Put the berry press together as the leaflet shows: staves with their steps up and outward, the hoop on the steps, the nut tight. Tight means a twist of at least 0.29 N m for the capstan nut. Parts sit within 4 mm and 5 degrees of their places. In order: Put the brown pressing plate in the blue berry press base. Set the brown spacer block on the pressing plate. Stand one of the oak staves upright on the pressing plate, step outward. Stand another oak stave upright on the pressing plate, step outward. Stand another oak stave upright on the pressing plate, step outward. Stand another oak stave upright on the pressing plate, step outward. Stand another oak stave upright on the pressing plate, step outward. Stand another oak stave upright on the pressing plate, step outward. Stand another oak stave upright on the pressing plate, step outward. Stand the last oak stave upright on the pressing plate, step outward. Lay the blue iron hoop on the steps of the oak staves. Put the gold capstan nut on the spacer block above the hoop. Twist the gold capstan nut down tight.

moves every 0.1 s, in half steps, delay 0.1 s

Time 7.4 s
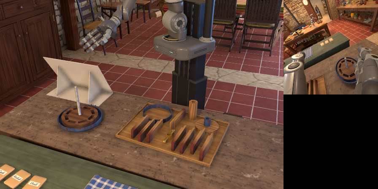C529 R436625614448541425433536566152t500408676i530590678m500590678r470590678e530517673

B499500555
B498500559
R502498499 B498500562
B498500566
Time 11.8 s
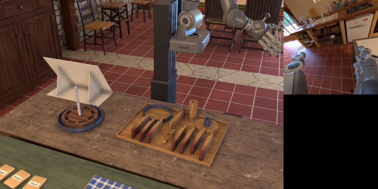C529 R680624621591541489473536410152t500408676i530590678m500590678r470590678e582517676

B475500500
B464500501
B455500501
B448500501
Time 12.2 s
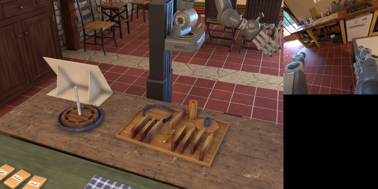C529 R668625625591541489473536411152t500408676i530590678m500590678r470590678e569517682

B442500501
B438500501
B435500500
B434500500
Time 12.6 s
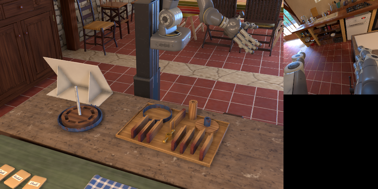C529 R644624635591541490473536410152t500408676i530590678m500590678r470590678e544517692

B435500500
B438500500
B444500500
B451500500
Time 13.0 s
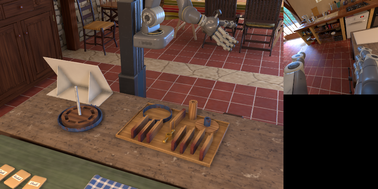C529 R621624645591541489473536410152t500408676i530590678m500590678r470590678e524517700

B459500500
B469500500
B479500500
B490500500
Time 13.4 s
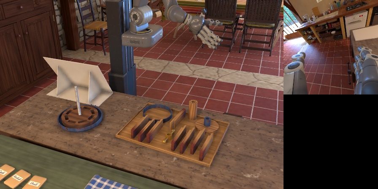C529 R602624653591541489473536410152t500408676i530590678m500590678r470590678e505517708

B498500494
B501500481
B500500464
R496498497 B500500450
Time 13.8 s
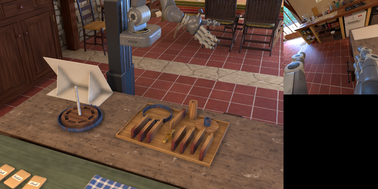C529 R599625649590541486470536412152t500408676i530590678m500590678r470590678e504517707

B500500440
B500500434
R499502498 B500500433
B500500435
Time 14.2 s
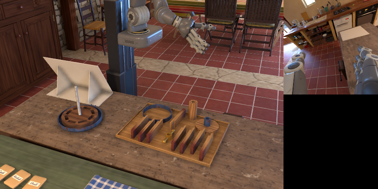C529 R585624630587541472457536417152t500408676i530590678m500590678r470590678e501517704

B500500442
B500500453
R503500501 B500500468
B500500485
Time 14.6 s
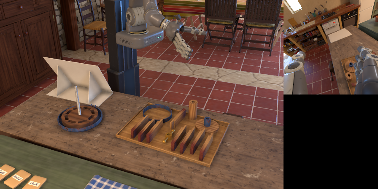C529 R566625613581541457443536426152t500408676i530590678m500590678r470590678e496517700

R504498503
hold
R501500502
hold
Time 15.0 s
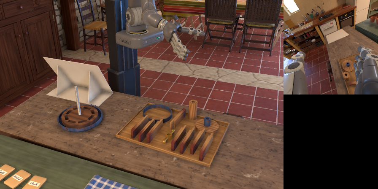C529 R563624611579541455441536428152t500408676i530590678m500590678r470590678e496517700

hold
hold
Ri500504499r500504499
Ri500514494r500514494
Ri500522488r500522488
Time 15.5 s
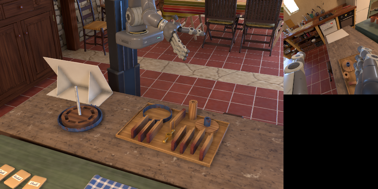C529 R563624611579541455441536428152t500408676i530593678m500590678r470593678e496517700

Ri500522487r500522487
Ri500517489r500517489
Ri500514489r500514489
Ri500509492r500509492
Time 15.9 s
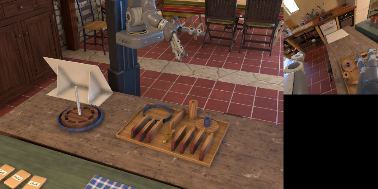C529 R563624611579541455441536428152t500407676i530615665m500590678r470615665e496517700

hold
Rt500502500m500499500r500505495
R503512492493498508500t500510500i500505495m500490500
R506530481481494521500t500512500m500488500
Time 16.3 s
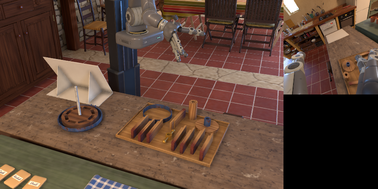C529 R563625611579542455440533427152t500410676i530619662m500588679r470619662e496517699

R512548470471488532500t500511500m500489500
R514560462464484540500t500509499m500490499
R517568458461482547500t500508499m500489499
R517574458458480550500t500507500m500489500
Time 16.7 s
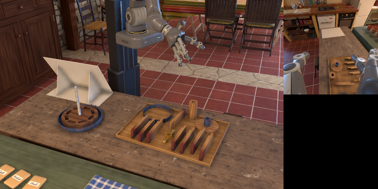C529 R566638602571551451446495416126t500423676i530619662m500572678r470619662e504520689

R518574460458478555500t500506500m500488500
R517574462461476555500t500507500m500487500
R517572467463474556500t500508500m500488500
R518570469465472555500t500508500m500488500
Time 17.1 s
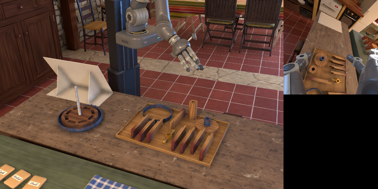C529 R569653595559561447469456415107t500429676i530619662m500559678r470619662e515525681

R520568472468470556500t500508500m500488500
R520568477470470560500t500509500m500488500
R520564481471468559500t500509500m500488500
R520562486476466559500t500510500m500495500
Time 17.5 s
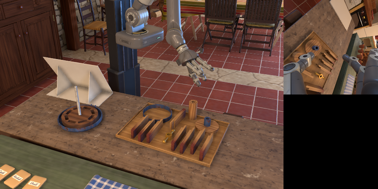C529 R573668589544570444514433427085t500438676i530619662m500546678r470619662e534534678

R519562488479466560500t500510500m500495500
R521562492480464559500t500510500m500497500e617582555
R521558498483462560500t500511500e616590567
R523554502485462559500t500511500e592582559
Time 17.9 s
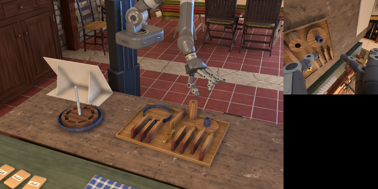C529 R577682587528577443561440449068t500449676i530619662m500540678r470619662e556549685

R522552504488462560500t500503499i500505496m500494499r500505496e559564538
R521552510492460560500t500501500i500505495m500499500r500505495e535548516
R521552510496462555500t500503499m500497499e520534495
R520552508497464548500t500510499i500501499m500489498r500501499
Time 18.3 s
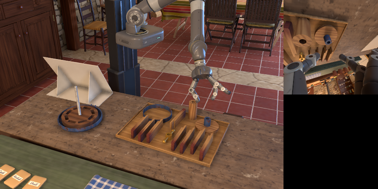C529 R583696589508581442595477480059t500455676i530620661m500537678r470620661e570564692

R515556499499472538500t500505500i500504496m500502500r500504496
R511558490500480527500t500502500m500504501e501534453
R504550482501488515500i500503497r500503497e506538463
R503544483
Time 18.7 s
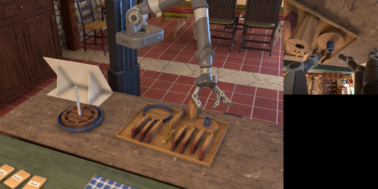C529 R585708587498582442600500497054t500460676i530619662m500537678r470619662e571572683

R503528487
R499512494500500500500i500507494r500506494
Rr500507494
hold
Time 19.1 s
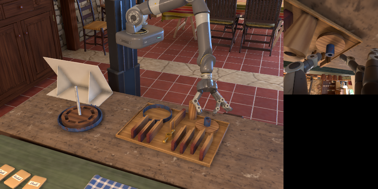C529 R585712585498582443600500497056t500459676i530622660m500538678r470619662e572575681

Rt500501500i500503497m500498500
R500504496t500503500m500495499r500503497
R499512489t500501500m500499500
R498520483t500504500m500494499
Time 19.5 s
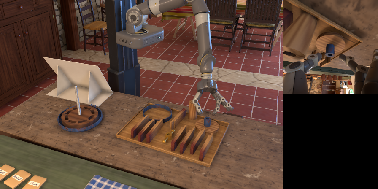C529 R585713584498582442600500497051t500461676i530624657m500535678r470622659e572577680

R498524479t500511498i500494505m500484496r500499501
R496526479t500501500i500501500m500499500r500503497
R499526480t500500501r500505496
R499524485t500497501r500504496
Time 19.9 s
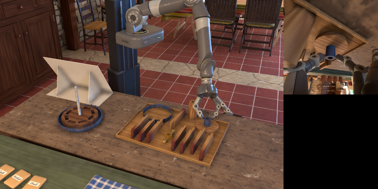C529 R585718580498582443600500497042t500465675i530623658m500530677r470622660e573582676

R500518487
R499510494r500501499
R501502497
hold
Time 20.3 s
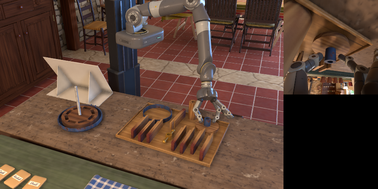C529 R585721578498582443600500497047t500464676i530624657m500534678r470625657e573585674

R500500500
Rt500502500m500499500
Rt500510500m500491500
Rt500512500m500489500
Rt500512500m500489500
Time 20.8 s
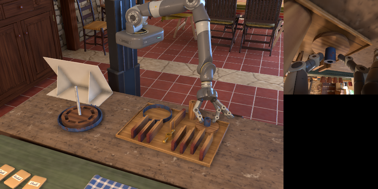C529 R585721578498582442600500497035t500470676i530625657m500528678r470625657e573585674

Rt500501500m500499500
Rt500506497i500496503m500490496r500496503
Rt500514494i500493506m500478491r500493506
Rt500521491i500493506m500470486r500493506
Ri500492506m500471488r500492506
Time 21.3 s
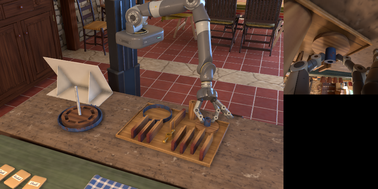C529 R585721578498582443600500497030t500472676i530620660m500525677r470620661e573585674

R500488500t500522492i500492506m500469487r500492506
R500472500i500492506r500492506
R500450500i500492505r500492505
R500432500i500492505r500492505e466434490
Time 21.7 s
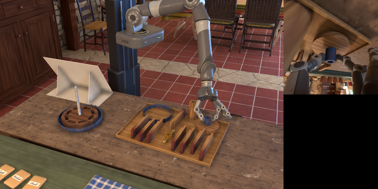C529 R585718578498582443600500497029t500473675i530611667m500525677r470612667e570580673

R500414500i500492505r500492505e453420486
R500402500500502500500i500492505r500492505e437410482
R496396500500506500500i500492504r500492504
R491394500500510500500e419414476
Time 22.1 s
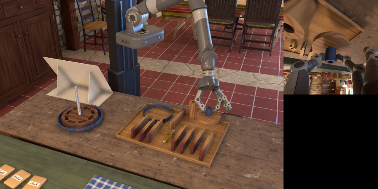C529 R585702578498582442600500497029t500473675i530603672m500525677r470603673e563566672

R479404502500516500500i500495502e426426486
R460418505500520500500i500496502r500497501e443440502
R437440512503524501500e459452512
R416458515500526500500e466460517
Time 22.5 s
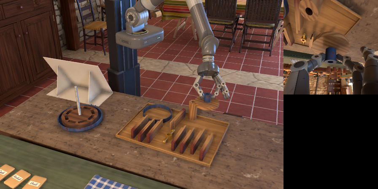C529 R579682578492582443599500486029t500473675i530596675m500525677r470597675e548550670

R396472516500526500500e470466515
R387480516501528502500
R386482517501528502500
R386484519500528500500
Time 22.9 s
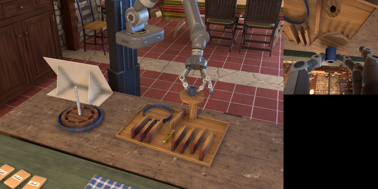C529 R555674582480582446594500465029t500473675i530594677m500525677r470595676e539540674

R388482518500526500500e472476512
R386482517501526502500e473480509
R386484519501528502500e469480504
R386484519501528502500
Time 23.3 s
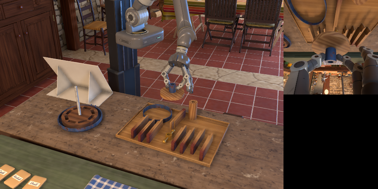C529 R530671586470582451585500447029t500473675i530594677m500525677r470595676e532535676

R386482517501528502500
R386482517500526500500
R388482518500526500500
R386482519501526502500e469490500
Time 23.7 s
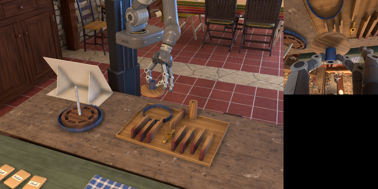C529 R504668590461582458572499431029t500473675i530594677m500525677r470595676e523530676

R386484519501526502500
R387482516499528503500
R386482517501528502500
R386484517500526500500
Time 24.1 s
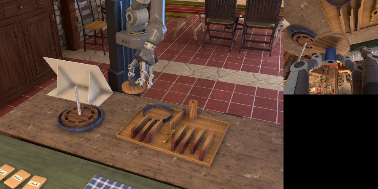C529 R479664594453582467557500418029t500473675i530594677m500525677r470595676e515528674

R386482517500526500500
R388482518500526500500e467498488
R387482516501526502500e470502484
R387484516501526502500
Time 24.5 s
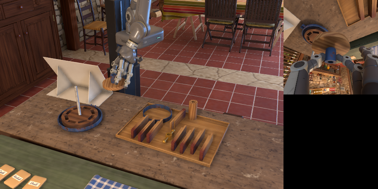C529 R457661597448582476541500409029t500473675i530594677m500525677r470595676e509527673

R386486517498526501500
R385490520498526501500
R388496518500526500500
R394502515500524500500
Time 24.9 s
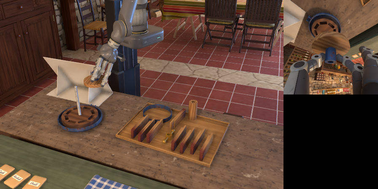C529 R428659601444582489520500402029t500473675i530594677m500525677r470595676e497529666

R406508513501520502500
R421512513499516503500e457518472
R445514510498510501500e455514482
R463512507498506501500e462508490
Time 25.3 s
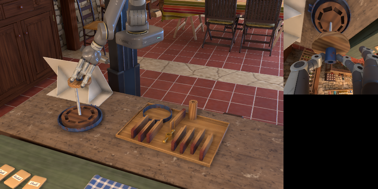C529 R408662604443582497505500400029t500473675i530594677m500525677r470595676e487533660

R482506504e478504496
R496500500500500500500e493502499
Re500502500
R503498501
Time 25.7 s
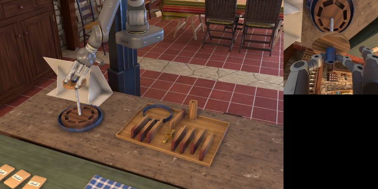C529 R405663604443582498504500400029t500473675i530594677m500525677r470595676e484534659

hold
R501500502498500501500
R503504501499500503500e499502498
R503510501499500503500e497504495
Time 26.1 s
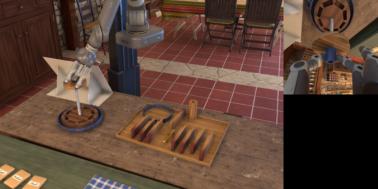C529 R405664605442582498504500400029t500473675i530594677m500525677r470595676e484534659

R503512501499500503500e498506492
R504518503e501510488
R504524503
R501534502498500501500
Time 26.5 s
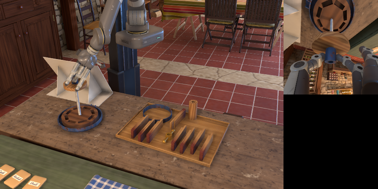C529 R405668605441581497504499400029t500473675i530594677m500525677r470595676e484536656

R500546500
R502560499
R502568499
R501572502e520558445
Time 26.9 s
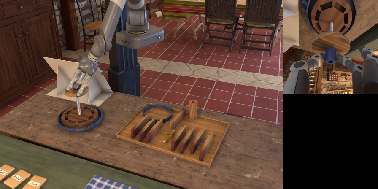C529 R405677604441581497504499400029t500473675i530594677m500525677r470595676e486542649

R501574502e526562445
R503574501e527568446
R503574501500500500500e528572448
R502570504e529572454
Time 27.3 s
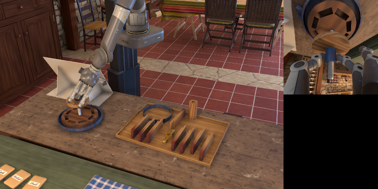C529 R405696604441581497504499400029t500473675i530594677m500525677r470595676e491560634

R501564502e528570462
R503554501e523560470
R504542503e521548479
R502528504e515534486
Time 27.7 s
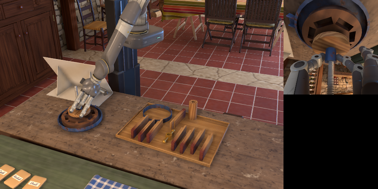C529 R405710604441581497503499400029t500473675i530594677m500525677r470595676e496573627

R501516502e512522492
R501506502
hold
hold
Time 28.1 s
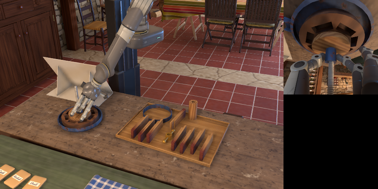C529 R405713604441580497504499400029t500473675i530594677m500525677r470595676e497576626

Rt500513496m500478493
Rt500503499m500495499
Rt500499500m500501500
Rt500498500m500502500
Rt500497500m500503500
R503498501t500494500i500504498m500504500r500504498
R507488501t500485500i500516491m500515500r500515492
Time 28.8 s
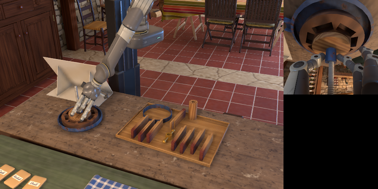C529 R405713605441581497504499400034t500471675i530594677m500529678r470595676e498576626

R516476501t500484500i500517491m500515500r500517491
R529460499i500516490r500516490
R538446501i500515489r500516489
R550434502i500513490r500513490e511424544
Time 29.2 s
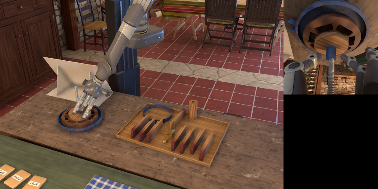C529 R410707605441581497504499400064t500456675i530612667m500543678r470613666e499566631

R562430503502496499500e511418553
R575436503504488496500i500506495e506418557
R584448503509482491500r500502498e503424559
R596466503513472489500e497436557
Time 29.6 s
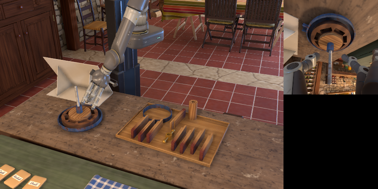C529 R422694605442582495508499400067t500454675i530623658m500544678r470623659e502553640

R607482504513462487500e493444553
R614490503514454484500r500503497e492452547
R618496503514450484500r500503497e490460543
R618498503514450484500e490466538
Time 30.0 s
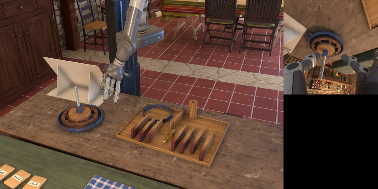C529 R449689607454588487540507409067t500454675i530624657m500544678r470622659e502538654

R619498505513448485500e488472535
R621500504508446485500e479474530
R619500505506446486500e481480525
R618500503504448487500e485484519
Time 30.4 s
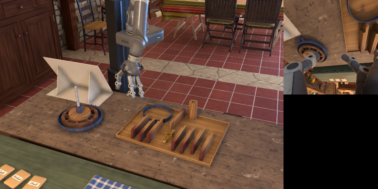C529 R475689608470593479573509433067t500454675i530624657m500544678r470622659e500533661

R620500503503446487500
R621500504501446488500
R619500505499446489500e514496511
R614500505496448491500e509500504
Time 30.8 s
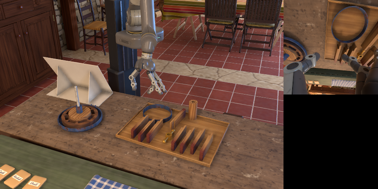C529 R502689609487595472595503468067t500454675i530624657m500544678r470622659e502531664

R609500503494450492500e501502497
R609500503494450492500e492506488
R611498503492450493500e484510481
R615498503488448495500e482516473
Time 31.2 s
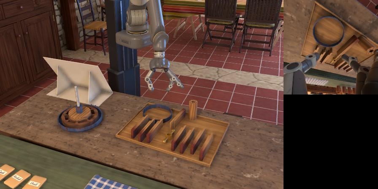C529 R523689610502594467600499501067t500454675i530624657m500544678r470622659e502532663

R619498501486448494500
R614504499484452495500
R603514495484458495500
R583526492488466495500
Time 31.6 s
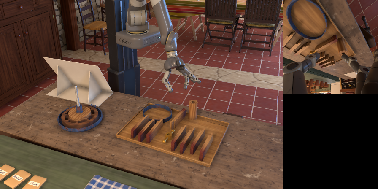C529 R551690611519590461590499543067t500454675i530624657m500544678r470622659e502538654

R561534487491476496500
R539540485494486496500e498552447
R521540485e495548453
R507528487e494532470
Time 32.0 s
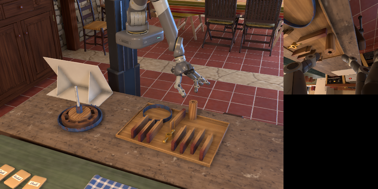C529 R563696609527588460583500556067t500454675i530624657m500544678r470622659e504546646

Re496514487
hold
hold
R501510497t500501500m500499500r500503497
